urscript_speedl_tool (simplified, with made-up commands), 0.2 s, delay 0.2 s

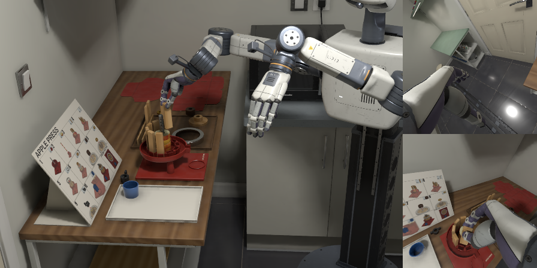R -155 773 1741, -39 90 -19, -48 -3 88, 6, tips 15 31 124, 23 52 126, 9 52 124, -10 43 56, -22 42 51. L 139 643 1299, 0 100 0, 59 0 81, 96, tips 15 12 123, 21 -106 124, 4 -106 125, -13 -107 122, -28 -104 102. Base. Camera 1059, -2 46 89, 100 4 0

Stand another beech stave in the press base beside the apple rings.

right: speedl(in_tool([-0.055, -0.002, 0.115, 0.00, 0.00, 0.00]), a=5)
right: rq_move(255)
right: set_thumb([0.000, 0.000, 0.000])
right: set_index([-0.002, 0.002, 0.006])
right: set_middle([0.000, 0.000, 0.000])
right: set_ring([0.000, 0.000, 0.000])
right: set_little([0.000, 0.000, 0.000])
left: speedl(in_tool([0.000, 0.000, 0.000, 0.00, 0.00, 0.00]), a=5)
left: rq_move(0)
left: set_thumb([0.000, 0.000, 0.000])
left: set_index([0.000, 0.000, 0.000])
left: set_middle([0.000, 0.000, 0.000])
left: set_ring([0.000, 0.000, 0.000])
left: set_little([0.000, 0.000, 0.000])
set_base([0.000, 0.000, 0.00])
